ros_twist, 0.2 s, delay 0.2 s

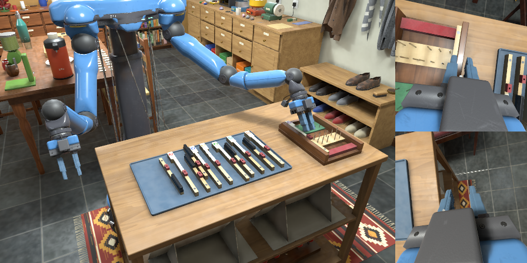R 653 -394 128, 61 1 -79, 2 -100 0, 34. L 759 525 109, 62 -2 -78, -3 -100 0, 19. Base. Camera 1558 -345 775, -78 35 -52, 43 90 -2

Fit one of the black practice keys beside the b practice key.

right_twist: {linear: {x: 0.000, y: 0.000, z: 0.000}, angular: {x: 0.00, y: 0.00, z: 0.00}}
right_gripper: {position: 0.034}
left_twist: {linear: {x: -0.009, y: -0.227, z: -0.002}, angular: {x: 0.00, y: 0.00, z: 0.00}}
left_gripper: {position: 0.034}
cmd_vel: {linear: {x: 0.000, y: 0.000}, angular: {z: 0.00}}
